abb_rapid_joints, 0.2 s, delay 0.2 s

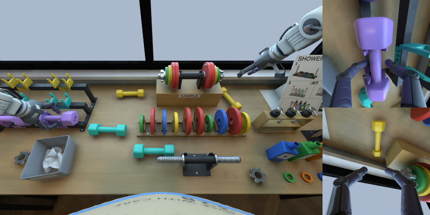R joints 106 35 -123 53 -51 23 8, 601 -394 199, 39 14 -91, -34 94 0, 41, tips 0 -29 146, 0 29 147. L joints 90 71 -112 91 -46 -5 -72, 437 489 75, 36 -5 -93, 93 0 36, 42, tips 0 29 146, 0 -29 146. Torso joints 535. Base. Head 0 52. Camera 95 1 597, 61 0 -79, 0 -100 0
T_ROB_R: MoveAbsJ [106.1,35.1,-123.2,53.4,-51.1,23.0,8.1], vmax, fine, tool0;
T_ROB_R: g_MoveTo 41.3;
T_ROB_R: Set_thumb [0.0,-29.2,145.7];
T_ROB_R: Set_index [0.0,28.6,146.6];
T_ROB_L: MoveAbsJ [90.5,71.2,-111.9,91.4,-46.4,-5.0,-71.7], vmax, fine, tool0;
T_ROB_L: g_MoveTo 41.9;
T_ROB_L: Set_thumb [0.0,29.3,146.1];
T_ROB_L: Set_index [0.0,-29.2,146.5];
Set_torso [534.9];
Set_base [0.0,0.0,0.0];
Set_head [0.0,52.0];

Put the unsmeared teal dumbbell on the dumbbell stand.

T_ROB_R: MoveAbsJ [106.1,35.1,-123.1,53.5,-51.2,23.0,8.1], vmax, fine, tool0;
T_ROB_R: g_MoveTo 42.0;
T_ROB_R: Set_thumb [0.0,-29.8,146.1];
T_ROB_R: Set_index [0.0,29.0,146.7];
T_ROB_L: MoveAbsJ [92.7,73.0,-111.0,93.9,-49.4,-5.3,-71.2], vmax, fine, tool0;
T_ROB_L: g_MoveTo 41.6;
T_ROB_L: Set_thumb [0.0,29.2,146.2];
T_ROB_L: Set_index [0.0,-29.8,146.5];
